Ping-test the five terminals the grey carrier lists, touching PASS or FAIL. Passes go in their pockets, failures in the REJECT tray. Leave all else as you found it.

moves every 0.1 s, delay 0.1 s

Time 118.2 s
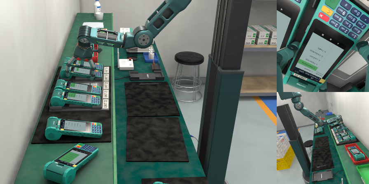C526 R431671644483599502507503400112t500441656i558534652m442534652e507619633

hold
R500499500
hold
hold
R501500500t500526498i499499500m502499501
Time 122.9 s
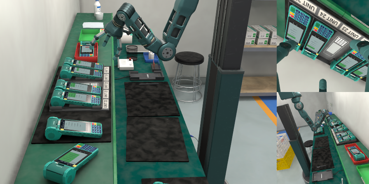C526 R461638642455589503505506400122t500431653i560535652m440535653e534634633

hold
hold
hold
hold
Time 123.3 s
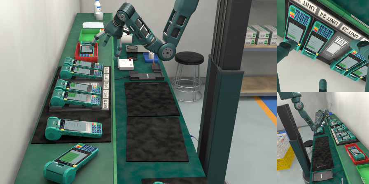C526 R461638642455589503505506400122t500431653i560535652m440535653e534634633

done
